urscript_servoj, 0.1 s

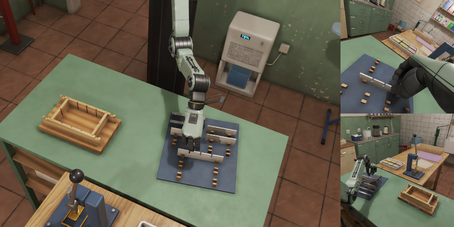R joints -11 27 86 -11 -77 28, 748 117 108, 3 12 -99, 96 -27 0, 14, tips 20 39 148, 31 73 150, 8 73 150, -13 49 80. Torso joints 730. Base. Camera 1602 -65 1333, -64 4 -77, -2 100 7
servoj([-0.1913, 0.4673, 1.4954, -0.1868, -1.3353, 0.4895])
rq_move(223)
set_thumb([0.020, 0.039, 0.148])
set_index([0.031, 0.073, 0.150])
set_middle([0.008, 0.073, 0.150])
set_ring([-0.013, 0.049, 0.080])
set_torso([0.730])
set_base([0.000, 0.000, 0.0000])

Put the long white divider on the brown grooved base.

servoj([-0.2230, 0.4941, 1.4196, -0.1431, -1.2686, 0.4411])
set_index([0.031, 0.072, 0.150])
set_base([0.000, 0.000, 0.0001])
